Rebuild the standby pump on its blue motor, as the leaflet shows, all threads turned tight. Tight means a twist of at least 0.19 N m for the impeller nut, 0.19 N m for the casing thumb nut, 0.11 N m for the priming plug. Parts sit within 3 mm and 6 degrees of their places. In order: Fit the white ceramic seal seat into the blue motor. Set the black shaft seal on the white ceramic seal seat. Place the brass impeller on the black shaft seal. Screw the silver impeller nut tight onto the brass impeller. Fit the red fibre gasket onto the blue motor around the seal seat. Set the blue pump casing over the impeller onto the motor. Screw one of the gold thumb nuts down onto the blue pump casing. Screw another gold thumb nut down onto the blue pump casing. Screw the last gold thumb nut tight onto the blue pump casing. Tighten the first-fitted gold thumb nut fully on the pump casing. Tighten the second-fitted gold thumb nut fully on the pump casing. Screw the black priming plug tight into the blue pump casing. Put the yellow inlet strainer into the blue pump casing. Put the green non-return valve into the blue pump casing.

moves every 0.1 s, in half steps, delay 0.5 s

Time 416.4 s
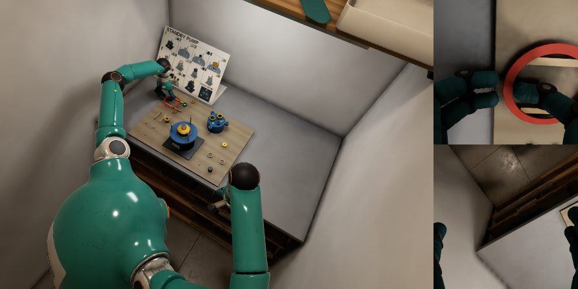C555 R532697323500600501451499587126t500425646i512574647m488574647e532662252 L458784521500600500586500449010t500514630i512486631m488487631e414705463

Lt500499498i500502498m500502497
Lt500498497m500503497
L500492500t500496498i500503498
L500482500
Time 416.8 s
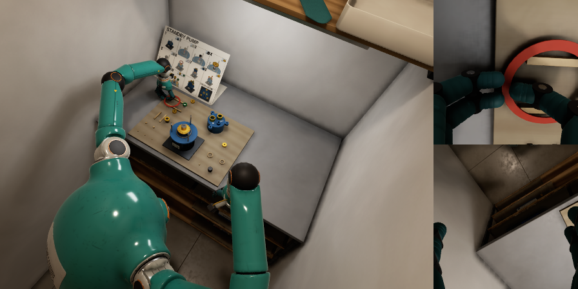C555 R532697323500600501451499587126t500425646i512574647m488574647e532662252 L458784521500600500586500449002t500511630i512491631m488492631e414705463

L500472500
L501466498
L501476498
L500492500
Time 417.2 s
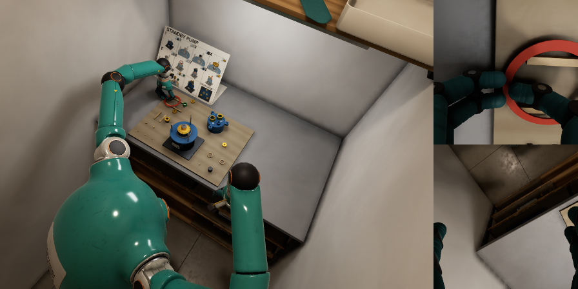C555 R532697323500600501451499587126t500425646i512574647m488574647e532662252 L458784521500600500586500449001t500511629i512492631m488493631e414705463

hold
hold
L503496503
L506494505500500503500
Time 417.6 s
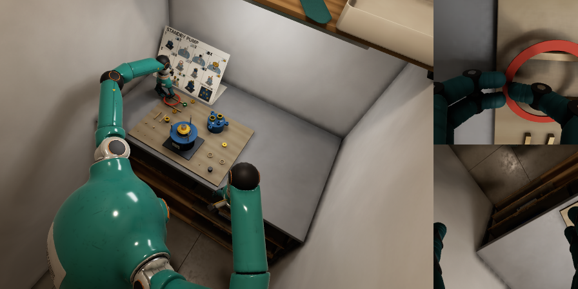C555 R532697323500600501451499587126t500425646i512574647m488574647e532662252 L458777521500600500586500449001t500511629i512492631m488493631e413703463

hold
hold
hold
L500508500
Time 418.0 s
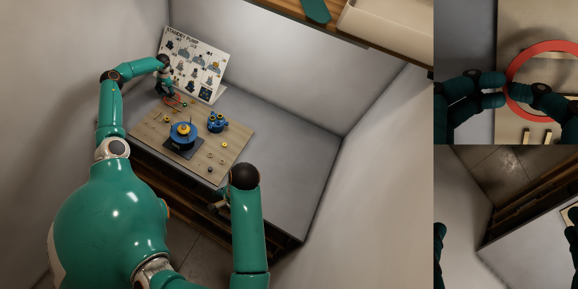C555 R532697323500600501451499587126t500425646i512574647m488574647e532662252 L458777521500600500586500449001t500511629i512492631m488493631e413703463

L500518500
L500522500
L499520502
L499516502
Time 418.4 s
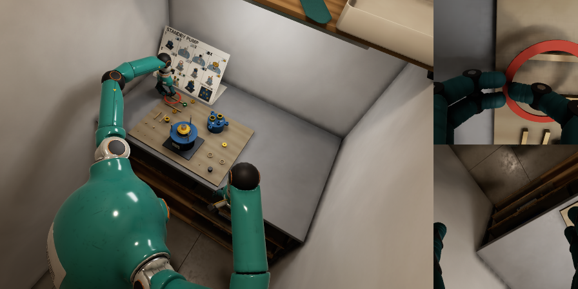C555 R532697323500600501451499587126t500425646i512574647m488574647e532662252 L459776521499600500586501449001t500511629i512492631m488493631e414704463

L500514500
hold
L501504498
hold
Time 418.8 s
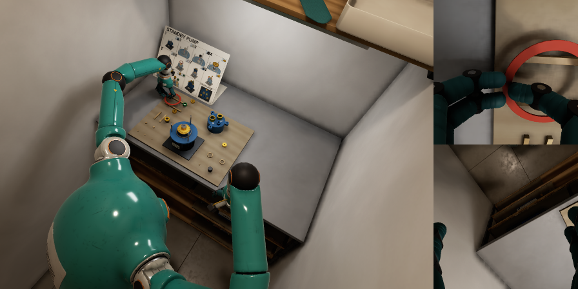C555 R532697323500600501451499587126t500425646i512574647m488574647e532662252 L459780522499600500586501449001t500511629i512492631m488493631e415705463

hold
Lt500498499
Lt500499500i500501500m500501500
Lt500501500i500499500m500499500
